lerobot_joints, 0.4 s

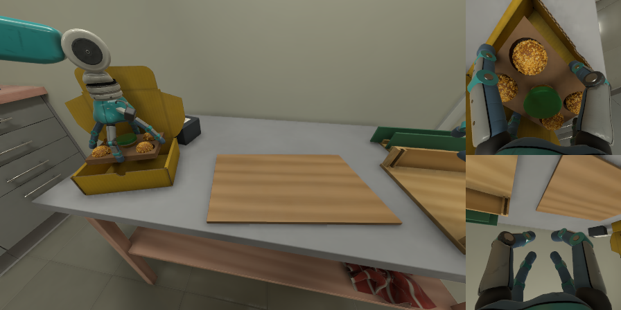R joints 33 78 -47 120 58 -32 -22, 489 -288 189, 63 44 -64, -4 84 54, 38, tips 0 -26 123, 25 0 123, 0 26 123, -26 0 123. L joints 42 71 -53 101 77 -80 63, 422 404 95, -2 0 -100, -90 -44 1, 109, tips 0 58 124, 87 0 115, 0 -65 123, -87 0 115. Torso joints 510. Base. Head 17 35. Camera 160 26 320, 78 24 -58, 30 -96 0
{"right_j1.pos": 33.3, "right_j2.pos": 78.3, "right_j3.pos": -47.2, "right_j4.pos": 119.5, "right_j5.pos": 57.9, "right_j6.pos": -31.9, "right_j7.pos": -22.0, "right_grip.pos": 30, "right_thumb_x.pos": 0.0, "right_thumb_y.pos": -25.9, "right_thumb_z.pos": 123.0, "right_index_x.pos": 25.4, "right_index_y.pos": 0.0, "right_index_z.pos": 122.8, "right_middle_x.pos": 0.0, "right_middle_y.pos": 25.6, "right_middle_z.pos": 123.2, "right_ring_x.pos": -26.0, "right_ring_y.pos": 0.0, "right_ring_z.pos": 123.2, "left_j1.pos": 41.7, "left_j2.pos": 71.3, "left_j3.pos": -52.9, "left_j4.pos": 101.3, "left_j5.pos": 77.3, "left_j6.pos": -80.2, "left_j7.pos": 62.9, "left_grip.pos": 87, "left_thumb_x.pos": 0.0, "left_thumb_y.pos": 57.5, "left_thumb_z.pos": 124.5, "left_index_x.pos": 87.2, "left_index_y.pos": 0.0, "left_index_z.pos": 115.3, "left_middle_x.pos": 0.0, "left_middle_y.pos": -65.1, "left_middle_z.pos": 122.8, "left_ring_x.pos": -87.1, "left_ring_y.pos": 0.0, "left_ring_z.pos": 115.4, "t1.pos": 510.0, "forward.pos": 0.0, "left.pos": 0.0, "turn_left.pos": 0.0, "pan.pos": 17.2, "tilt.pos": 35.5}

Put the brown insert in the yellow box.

{"right_j1.pos": 33.3, "right_j2.pos": 78.3, "right_j3.pos": -47.2, "right_j4.pos": 119.5, "right_j5.pos": 57.9, "right_j6.pos": -31.8, "right_j7.pos": -22.1, "right_grip.pos": 30, "right_thumb_x.pos": 0.0, "right_thumb_y.pos": -25.6, "right_thumb_z.pos": 122.6, "right_index_x.pos": 24.9, "right_index_y.pos": 0.0, "right_index_z.pos": 122.2, "right_middle_x.pos": 0.0, "right_middle_y.pos": 25.5, "right_middle_z.pos": 123.5, "right_ring_x.pos": -25.6, "right_ring_y.pos": 0.0, "right_ring_z.pos": 122.5, "left_j1.pos": 39.3, "left_j2.pos": 69.5, "left_j3.pos": -54.1, "left_j4.pos": 99.4, "left_j5.pos": 74.7, "left_j6.pos": -77.0, "left_j7.pos": 61.0, "left_grip.pos": 75, "left_thumb_x.pos": 0.0, "left_thumb_y.pos": 43.4, "left_thumb_z.pos": 125.0, "left_index_x.pos": 87.2, "left_index_y.pos": 0.0, "left_index_z.pos": 115.1, "left_middle_x.pos": 0.0, "left_middle_y.pos": -47.4, "left_middle_z.pos": 125.2, "left_ring_x.pos": -86.8, "left_ring_y.pos": 0.0, "left_ring_z.pos": 114.9, "t1.pos": 510.1, "forward.pos": -0.2, "left.pos": 0.0, "turn_left.pos": 0.0, "pan.pos": 17.2, "tilt.pos": 35.5}
